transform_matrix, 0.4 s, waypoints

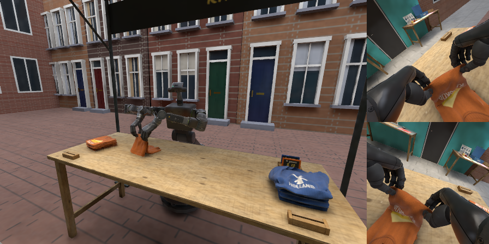R 544 -141 139, 10 25 -96, 97 -24 4, 3, tips 17 43 122, 22 61 125, 4 60 125, -12 56 121, -28 58 109. L 586 -31 139, -9 -25 -96, -88 47 -4, 2, tips 17 -43 122, 21 -60 125, 4 -60 125, -12 -55 121, -28 -56 109. Base. Camera 1568 746 545, -88 -41 -22, -42 91 0
right matrix: 0.223 0.969 0.103 0.544 0.936 -0.243 0.255 -0.141 0.272 0.039 -0.962 0.139; gripper: 0.003; thumb: 0.017 0.043 0.122; index: 0.022 0.061 0.125; middle: 0.004 0.060 0.125; ring: -0.012 0.056 0.121; little: -0.028 0.058 0.109
left matrix: -0.463 -0.882 -0.093 0.586 -0.846 0.471 -0.252 -0.031 0.266 -0.037 -0.963 0.139; gripper: 0.002; thumb: 0.017 -0.043 0.122; index: 0.021 -0.060 0.125; middle: 0.004 -0.060 0.125; ring: -0.012 -0.055 0.121; little: -0.028 -0.056 0.109
base: 0.000 0.000 0.000

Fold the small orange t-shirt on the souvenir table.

right matrix: 0.222 0.970 0.100 0.536 0.937 -0.241 0.255 -0.138 0.271 0.037 -0.962 0.148; gripper: 0.000; thumb: 0.017 0.056 0.116; index: 0.021 0.049 0.121; middle: 0.004 0.054 0.123; ring: -0.013 0.055 0.121
left matrix: -0.463 -0.881 -0.097 0.578 -0.845 0.472 -0.252 -0.029 0.267 -0.035 -0.963 0.147; gripper: 0.000; thumb: 0.017 -0.057 0.116; index: 0.020 -0.048 0.121; middle: 0.004 -0.054 0.123; ring: -0.012 -0.054 0.121; little: -0.028 -0.057 0.109
